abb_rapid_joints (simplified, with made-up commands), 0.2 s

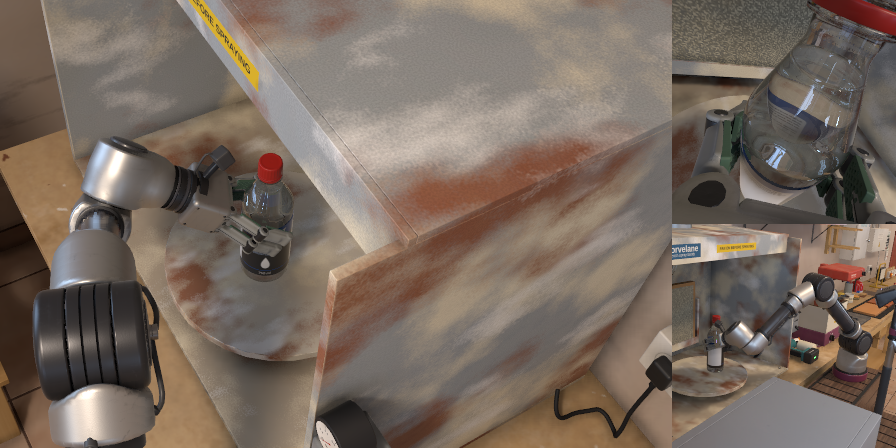R joints -70 41 88 -64 74 127, 711 450 203, 79 -35 -51, -41 -91 0, 71. Camera 270 -260 1283, 38 48 -79, 85 -52 9
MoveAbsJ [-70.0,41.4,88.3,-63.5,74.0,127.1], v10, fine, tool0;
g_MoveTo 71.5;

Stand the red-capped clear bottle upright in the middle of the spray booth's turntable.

MoveAbsJ [-68.1,44.6,84.0,-64.8,72.8,125.6], v200, fine, tool0;
g_MoveTo 61.9;
